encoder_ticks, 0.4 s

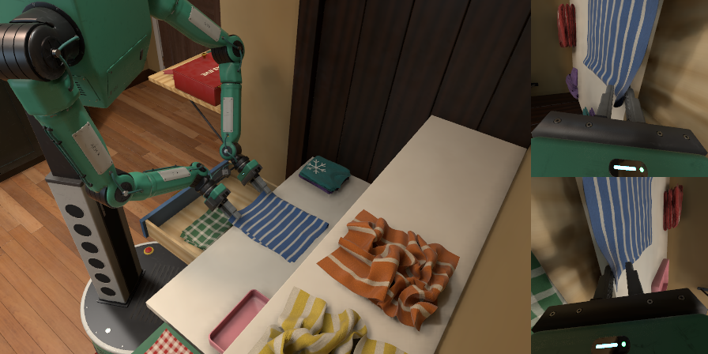R joints 6 -6 -69 55 -58 -78 25, 407 32 801, 79 -36 -50, 45 -22 87, 20. L joints 40 35 -118 75 -66 -43 51, 487 181 801, 75 -44 -50, -42 26 -87, 20. Torso joints 926. Base. Camera 649 -884 1812, -12 75 -66, 98 18 3
2113,1980,1263,2677,1383,1156,2337,20,2503,2441,706,2900,1298,1555,2626,20,926,0,0,2048

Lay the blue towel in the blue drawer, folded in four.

2111,1974,1258,2658,1374,1157,2355,0,2496,2440,705,2894,1295,1553,2627,7,926,0,0,2048
